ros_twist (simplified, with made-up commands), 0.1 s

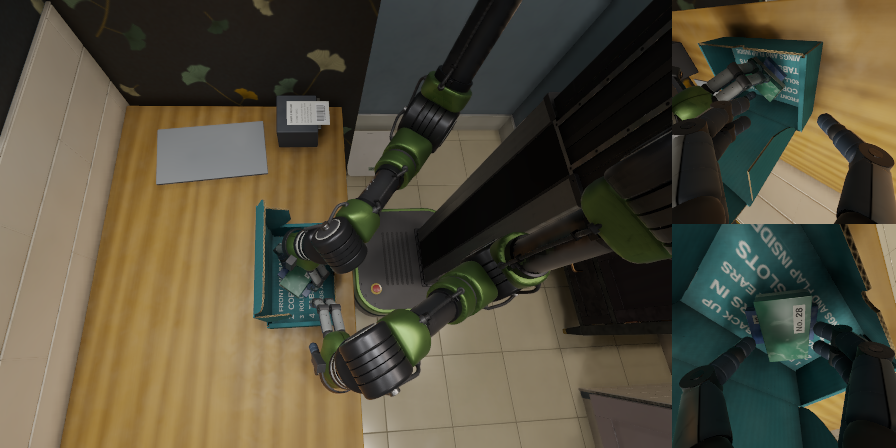R 459 179 914, 9 19 -98, -79 61 4, 64, tips 0 -41 146, 12 40 146, -12 40 147. L 423 306 998, 27 -50 -82, 15 86 -48, 75, tips 0 47 145, 12 -45 146, -12 -45 146. Base. Camera 434 331 1675, -8 -33 -94, -100 5 7

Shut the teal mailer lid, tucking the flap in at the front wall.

right_twist: {linear: {x: -0.075, y: -0.081, z: 0.137}, angular: {x: -0.17, y: 0.06, z: -0.05}}
right_gripper: {position: 0.064}
right_thumb: {thumb_x: 0.000, thumb_y: 0.000, thumb_z: 0.000}
right_index: {index_x: 0.000, index_y: 0.000, index_z: 0.000}
right_middle: {middle_x: 0.000, middle_y: 0.000, middle_z: 0.000}
left_twist: {linear: {x: 0.000, y: 0.000, z: 0.000}, angular: {x: 0.00, y: 0.00, z: 0.00}}
left_gripper: {position: 0.075}
left_thumb: {thumb_x: 0.000, thumb_y: 0.000, thumb_z: 0.000}
left_index: {index_x: 0.000, index_y: 0.000, index_z: 0.000}
left_middle: {middle_x: 0.000, middle_y: 0.000, middle_z: 0.000}
cmd_vel: {linear: {x: 0.000, y: 0.000}, angular: {z: 0.00}}
